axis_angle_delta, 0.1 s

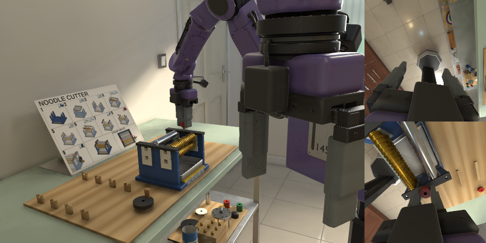R 195 -573 170, 0 0 -100, 24 -97 0, 27. L 461 158 317, 0 0 -100, 0 -100 0, 94. Base. Camera 673 349 456, -44 -86 -26, -89 46 -4

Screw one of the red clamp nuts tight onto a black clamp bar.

right position: 0.0 0.0 -0.7; gripper: 0.0
left position: 0.0 0.0 0.0
base: 0.0 0.0 0.0
